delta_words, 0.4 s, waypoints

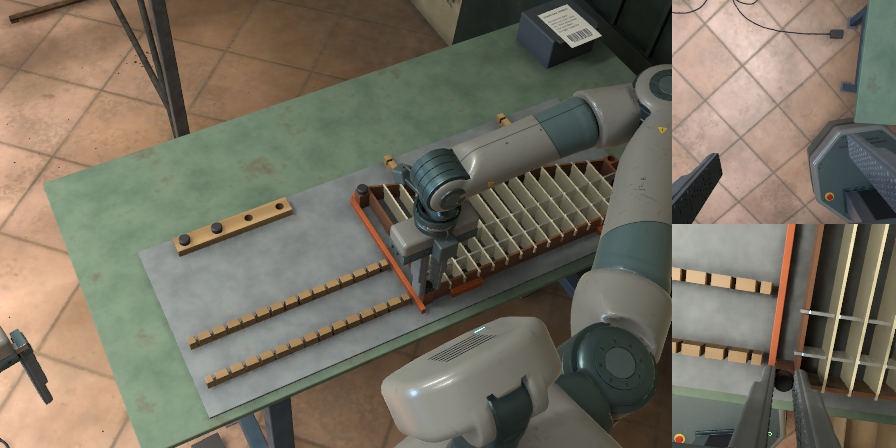R 147 1203 817, 0 100 0, 90 0 44, 18. L -427 1018 483, 0 100 0, 79 0 62, 128. Base. Camera 1257, 0 79 62, 100 0 0

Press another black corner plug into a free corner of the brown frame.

R left 1 up 3 away 1 tipaway 0 close 18 L left 1 away 1 B500500500
